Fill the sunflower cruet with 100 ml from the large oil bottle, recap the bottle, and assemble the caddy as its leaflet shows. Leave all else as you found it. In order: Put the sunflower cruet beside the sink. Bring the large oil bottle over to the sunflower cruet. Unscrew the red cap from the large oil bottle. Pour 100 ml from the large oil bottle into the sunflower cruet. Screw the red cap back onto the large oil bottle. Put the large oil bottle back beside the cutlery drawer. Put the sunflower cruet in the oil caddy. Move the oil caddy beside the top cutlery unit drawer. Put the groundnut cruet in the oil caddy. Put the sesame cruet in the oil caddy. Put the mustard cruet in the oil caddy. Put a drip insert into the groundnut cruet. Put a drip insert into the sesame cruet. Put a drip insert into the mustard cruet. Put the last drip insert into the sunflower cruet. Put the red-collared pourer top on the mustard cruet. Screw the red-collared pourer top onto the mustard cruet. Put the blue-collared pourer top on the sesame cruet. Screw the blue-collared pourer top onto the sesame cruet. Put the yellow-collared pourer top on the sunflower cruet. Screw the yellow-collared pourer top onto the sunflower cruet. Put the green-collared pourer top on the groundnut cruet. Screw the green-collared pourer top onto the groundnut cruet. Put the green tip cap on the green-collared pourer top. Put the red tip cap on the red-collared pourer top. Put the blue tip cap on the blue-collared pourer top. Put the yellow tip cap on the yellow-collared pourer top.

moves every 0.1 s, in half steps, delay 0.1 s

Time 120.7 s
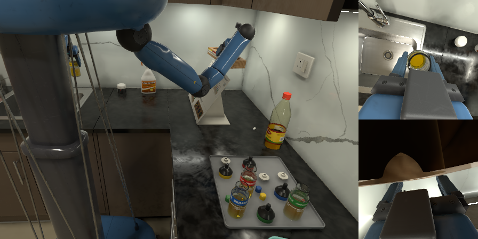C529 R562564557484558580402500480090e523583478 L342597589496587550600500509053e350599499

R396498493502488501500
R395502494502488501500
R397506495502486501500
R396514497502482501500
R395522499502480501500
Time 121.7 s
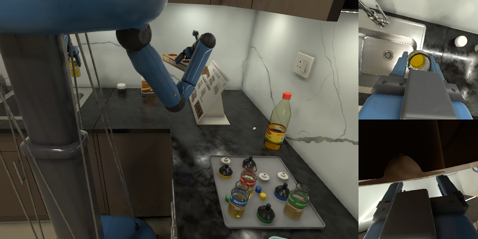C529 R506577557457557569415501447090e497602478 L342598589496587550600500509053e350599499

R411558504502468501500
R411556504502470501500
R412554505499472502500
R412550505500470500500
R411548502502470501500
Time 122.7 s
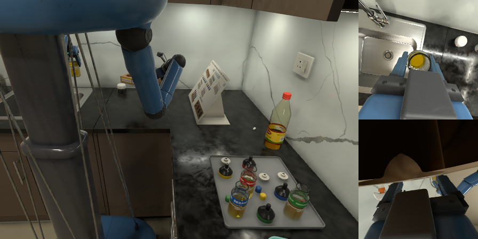C529 R456608561426558535457500410090e475611474 L342598589496587550600500509053e350599499

R421530501502476501500
R434520498500480500500
R448508496500482500500
R470500496
R492496498501498503500
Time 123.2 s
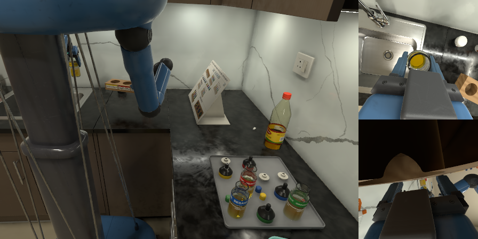C529 R437615561421558519477500403090e469610477 L342598589496587550600500509053e350599499

hold
hold
hold
hold
B499500496
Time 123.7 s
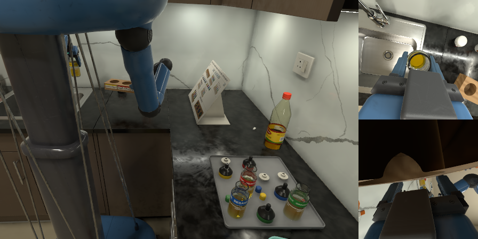C529 R437615561421558520476500403090e469610477 L342598589496587550600500509053e350599499

B496500485
B492501469
B488501455
B485501444
R503494493 B484501437
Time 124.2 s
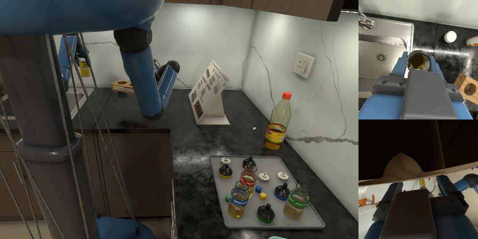C529 R455615552424558530463500407090e475610463 L364598591503587550600500495053e360599501

B483502434
B484502436
B485502441
B488502451
B491501466
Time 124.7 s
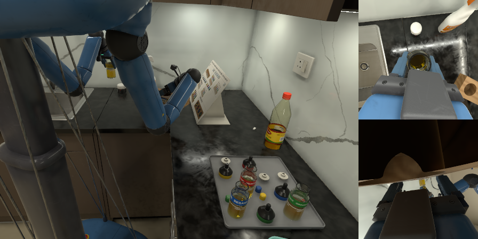C529 R482615528433558547443500418090e481610438 L403597588514587548596500472053e378599501

B496500481
B498499490
B497497484
B494493469
B491489454
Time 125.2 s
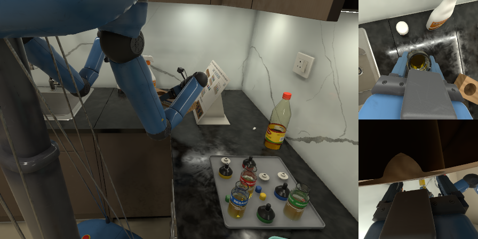C529 R491615520437558552436500423090e484610428 L417598586518587546593499464053e386599500

B488486443
B486485436
B485486434
B486487438
B489488446
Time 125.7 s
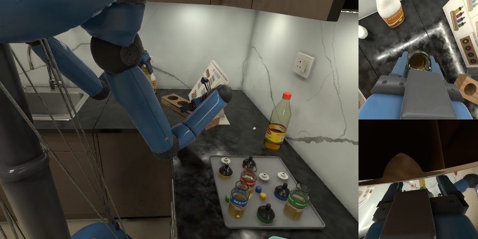C529 R517615488450558564421500438090e489610405 L460597568527587542584501445053e407599494

B492491457
B495495472
R499496502501500502500 B498498488
R497496503
hold
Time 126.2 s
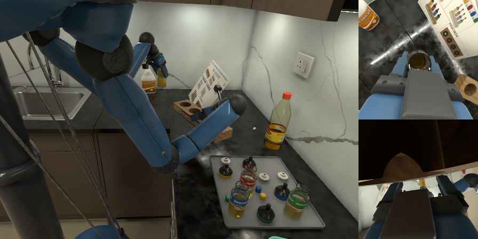C529 R527615470457557570415500448090e490610388 L479597556532587539577500436053e421599487

hold
hold
hold
hold
hold
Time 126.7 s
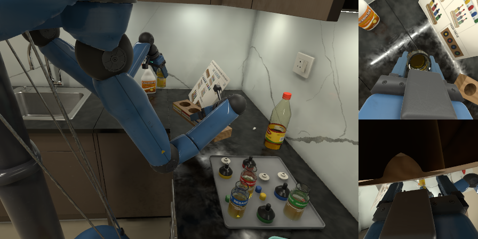C529 R527615470457558570415500448090e490610388 L479597557532587538577500436053e421599487

hold
hold
hold
R499514517500494500500
R500532540500488500500
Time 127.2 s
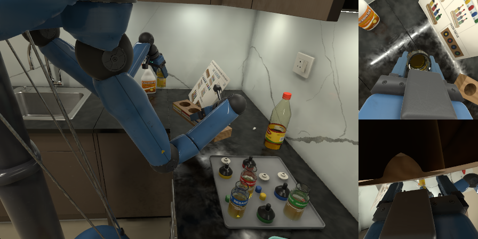C529 R527615471457558569415500447090e490610388 L479598557532587538577500436053e421599488

R501544554502482499500
R503550560502476499500
R501550561500474500500
R502548556500474500500
R501544548502478499500
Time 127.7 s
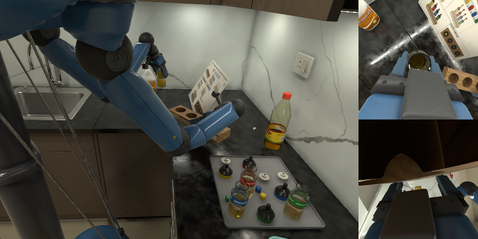C529 R527631488441558556431499428090e501600403 L479598557532587538577500436053e421599488

R501540542502482499500
R501536529502486499500
R500530519502492499500
R501524508
R500518500
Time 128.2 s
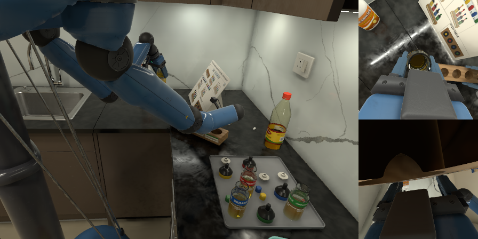C529 R527642496435558550439500421090e508589413 L479598557532587538577500436053e421599487

R499512496
R499506498
R499502498
R499500498
hold
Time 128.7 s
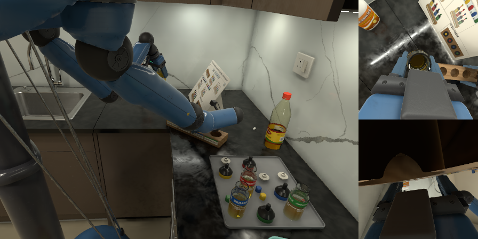C529 R527645496435557550439500421090e510586414 L479598557532587538577500436053e421599487

R499500498
hold
hold
R499504498500500500510
hold
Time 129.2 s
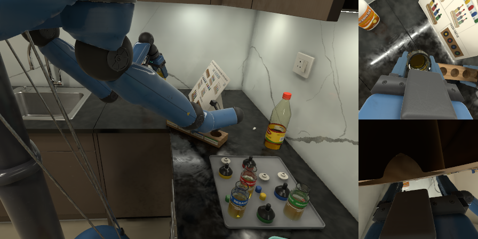C529 R527645496435557550439500421090e510586414 L479598557532587538577500436053e421599487

hold
hold
hold
hold
hold
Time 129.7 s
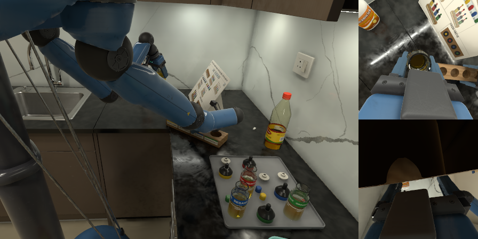C529 R527645496435557550439500421094e510586415 L479598557532587538577500436053e421599487

hold
R497496499 L500494500
R497484499e501482502 L499480498e500482500
R500466500e503458503 L499464498e500464500
R500450500e501454502 L497452499e501456502
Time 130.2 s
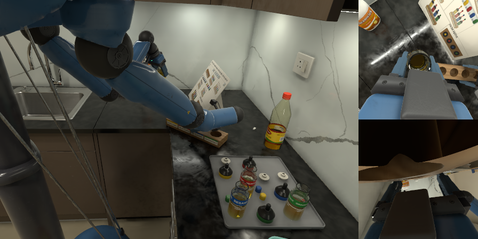C529 R527643496435557550439500421094e510585414 L479595557532587538577500436053e421597488

R497446499e497464497 L497446497e503454503
R497448499e497464497 L499446498e503454503
R499456498e500460500 L500454500e501456502
R499466498e503454503 L500466500e497462497
R500480500e506460504 L500480500e496474495
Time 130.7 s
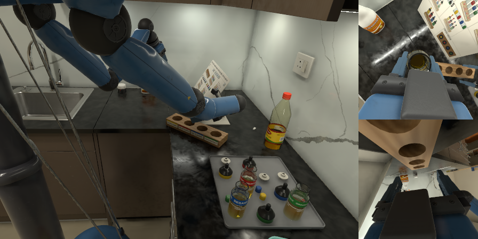C529 R527629496435558550439500421094e510574414 L479581557532587538577500436053e421584488

hold
hold
hold
hold
R503498495 L501500496
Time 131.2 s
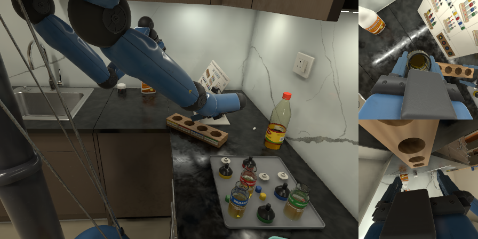C529 R527628496435557550439500421094e510569415 L479580557532587538577500436053e421581488

R512496473501498496500 L510516478
R528492449499498492500 L522534459500502500500
R539490426499498484500 L534550443500504500500
R548490415501498477500 L539560433500506500500
R551492410499496471500 L542564429500506500500
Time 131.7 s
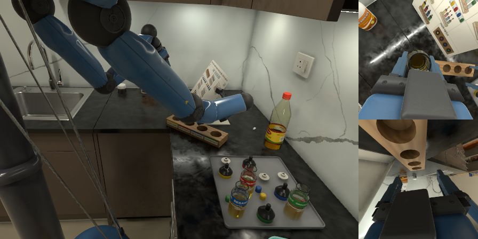C529 R534627484441564549440506420094e508576407 L485590547533587538575500434053e420585481

R551490410498494469500 L540564430500506500500
R549490412496494468500 L540566430500508500500
R548492415495492466500 L541566432499508498500
R549492417495492466500 L540562434499508498500
R547492419493492466500 L536558438500506500500
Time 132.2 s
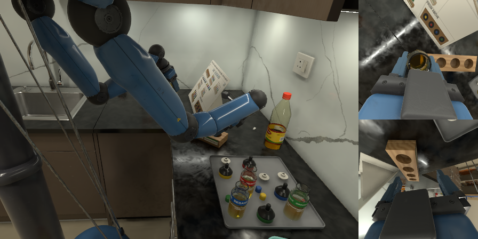C529 R550624457463582544450522416094e503586391 L497611526536587535570500429053e416592465

R546492422491490467500 L531548448500504500500
R547492424492490469500 L524542458500504500500
R545492424492490469500 L514536472
R545492426489490468500 L506528485
R545492426489490468500 L503514495
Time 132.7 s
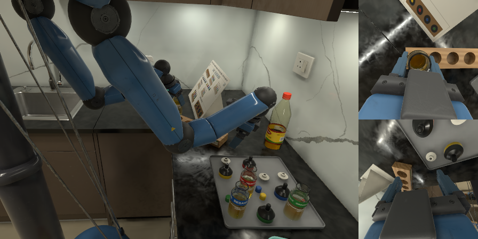C529 R561622437484592536464529411094e500589385 L503622517536587534568500427053e415594461

R545490426488490468497 L499502498
R545490424488490468500
R544490423486490469500
R546488422486490469500
R546488422484490471500
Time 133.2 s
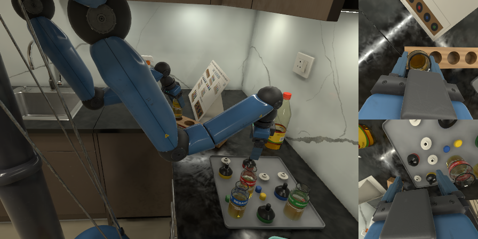C529 R576619414513596524483526405091e497592378 L503623516536587534568500427053e414594460

R547488419482490472500
R551486416482490470500
R551484412482490470500 L500498500
R551484410482492472500
R549486412484492476500
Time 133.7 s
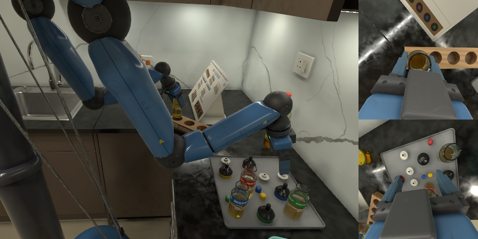C529 R588616393535593512497513401091e495593374 L503623516536587534568500427053e414594460

R547486417483494480500
R540490430486496483500
R531496446489496487500
R517504467
R508510485499500496500
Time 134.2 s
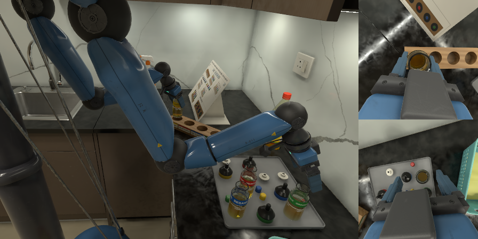C529 R599614373549587503503501400091e496593369 L504623516536587534568500427053e414594460

R504510494
R501508496497500499500
R501504497
hold
R500500500
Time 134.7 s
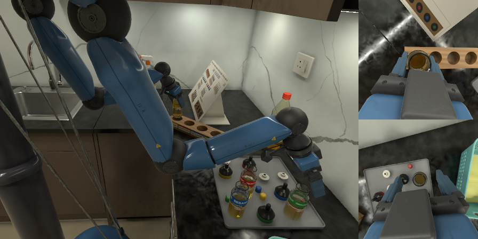C529 R600616372550587502504500400091e496593368 L503623516536587534568500427053e414594460

hold
hold
hold
L501508502
L501520502
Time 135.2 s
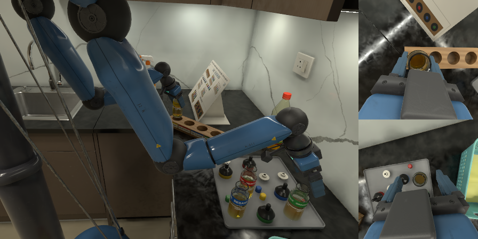C529 R600616372550587502504500400091e496593368 L504623516536587534568500427053e414594460

L500530500
L500532500
L498530501
L497524499
L497520499
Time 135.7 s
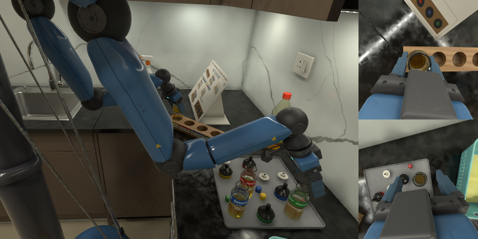C529 R600616372550587502504500400091e496593368 L504632517536587534568500427053e413595460

L499514498
L499508498
hold
hold
R498520501 L500502500498502501500
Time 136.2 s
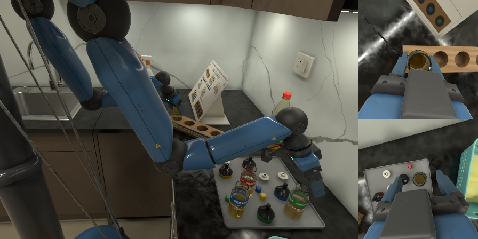C529 R600616372550587502504500400091e496593368 L504634517536586535568500427053e412595459

R498540501
R498548501
R498550501
R498546501
R500540500
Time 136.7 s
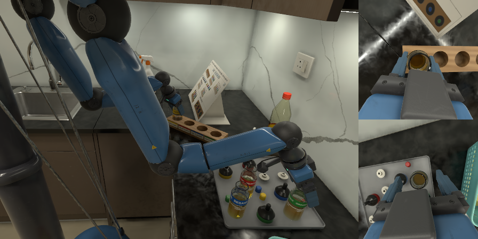C529 R599628372550587502504500400091e492595368 L504634517537587534568500427053e412595459

R500534500
R500528500
R500522500
R500518500
R500510500
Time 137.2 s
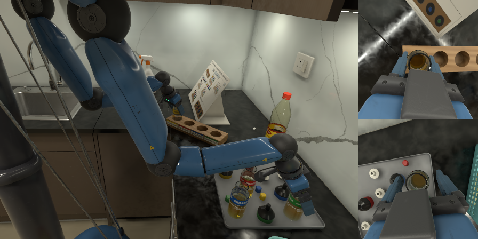C529 R600636372550587502504500400091e491595368 L504634517537587534568500427053e412595459

hold
hold
R500500500502500499460
R500500500502500499460
R500500500500500500460
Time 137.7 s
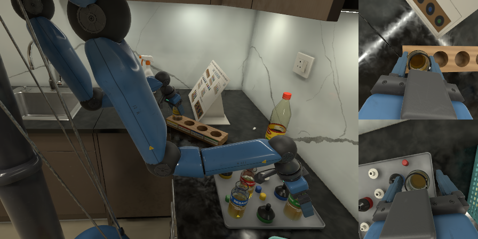C529 R600637372550586502504501400091e491595368 L504634517537587534568500427053e412595459

hold
hold
R500498500500500500470
hold
hold
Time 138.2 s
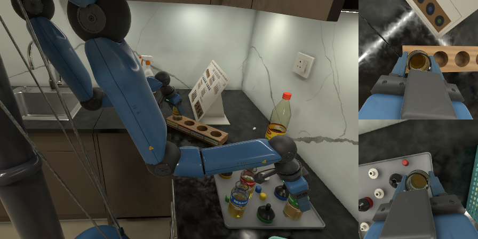C529 R600637372550586502504500400054e491595368 L504634517537587534568500427053e412595459

hold
R500500500500500500492
hold
hold
L500502500500500500513
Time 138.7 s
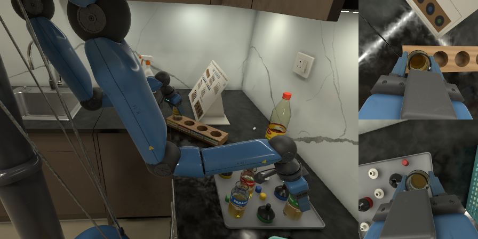C529 R600637372550586502504500400054e491595368 L504634517537587534568500427053e412595459

hold
hold
hold
L500502500
hold
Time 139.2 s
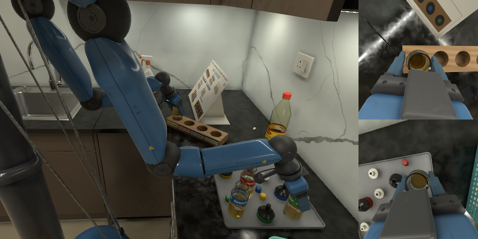C529 R600637372550587502504500400054e491595368 L504635517537587534568500427066e412595459

R500484500 L500484500
R498456501 L500456500
R495430512500498500500 L498430501
R487416530500496500500 L494410502
R477428552500496500500 L477408506501498497500
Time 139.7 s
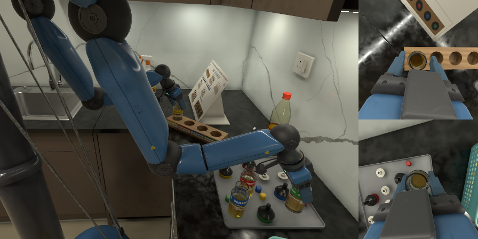C529 R599626374550587503505500400054e492595368 L503624517537587534568500427066e414594460

R466454576500496500500 L452420514503498497500
R459478593500494500500 L428446519503500497500
R456494596500494500500 L411474525504500494500
R458500596500494500500 L399496526504498494500
R458500596500494500500 L399504525505498496500
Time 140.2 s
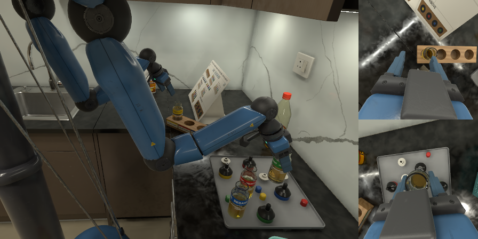C529 R589618397549587505509500400054e488596374 L486608521540584537568499427066e407596459

R457502594502494499500 L401504524505500496500
R457502594502494499500 L401504524505500496500
R457500594500492500500 L402504523505498496500
R458500596500492500500 L407506524505498496500
R458502596500494500500 L418506520
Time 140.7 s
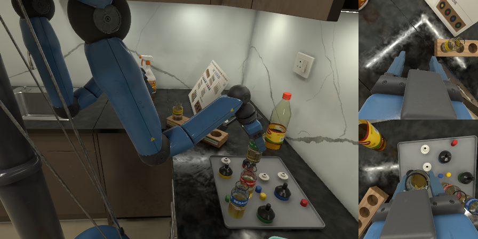C529 R576619426549587508516500401054e483596382 L456610529544580541569500428066e388600448

R457502594500494500500 L434504517502498499500
R457502594503492501500 L447502513502498499500
R459502593503494501500 L459502509
R459500595500494500500 L473500507500500500500
R458500596500494500500 L489500504
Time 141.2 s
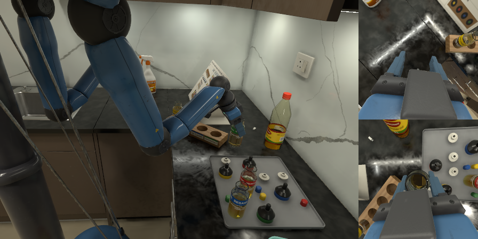C529 R564620453549587511521500402054e483594392 L442610532544579542569500428066e385600444

R457500594502494499500
R459500587
R464502577500496500500
R472502564500496500500
R481504544
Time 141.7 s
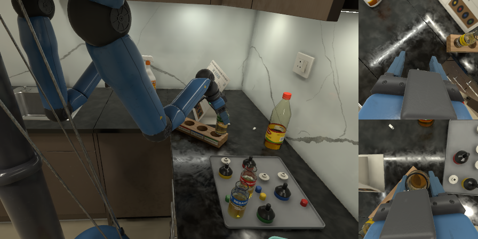C529 R555621474549587512525500403054e483590401 L442610532544579542569500428066e385600444

R488508523
R494510508
R495508504
R497504503500498500500
hold
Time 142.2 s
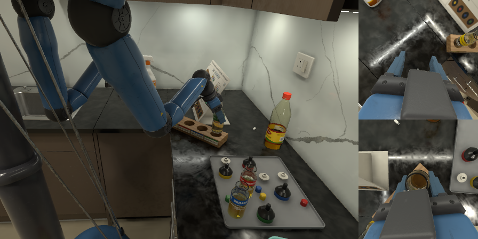C529 R552623480548587513526500403054e483589405 L442610532544579542569500428066e384600444

hold
hold
R495508497
R492520496
R495530497502500499500
